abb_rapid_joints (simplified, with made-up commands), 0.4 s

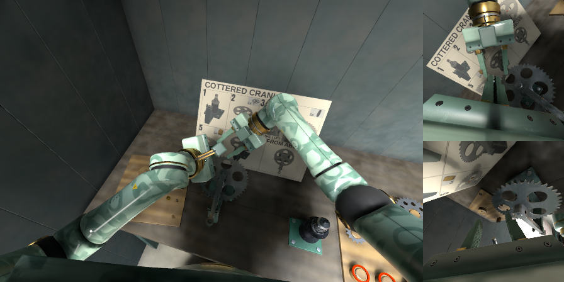R joints 43 9 -37 67 101 -101 102, 484 -7 175, -15 66 -74, -69 -60 -40, 50. L joints 16 20 -46 122 24 -75 -6, 435 21 227, 70 -42 -57, -70 -29 -65, 3. Torso joints 460. Base. Head 5 52. Camera 106 7 690, 61 5 -79, 9 -100 0
T_ROB_R: MoveAbsJ [42.9,8.9,-36.6,67.1,101.2,-101.4,101.8], v10, fine, tool0;
T_ROB_R: g_MoveTo 49.9;
T_ROB_L: MoveAbsJ [15.6,19.6,-45.9,121.5,23.8,-75.4,-6.2], v10, fine, tool0;
T_ROB_L: g_MoveTo 3.5;
Set_torso [459.6];
Set_base [0.0,0.0,0.0];
Set_head [5.0,51.9];

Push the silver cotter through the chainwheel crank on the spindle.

T_ROB_R: MoveAbsJ [42.9,8.9,-36.6,67.0,101.2,-101.3,101.8], v10, fine, tool0;
T_ROB_L: MoveAbsJ [19.2,22.7,-49.8,121.4,24.4,-75.2,-13.2], v40, fine, tool0;
T_ROB_L: g_MoveTo 0.4;
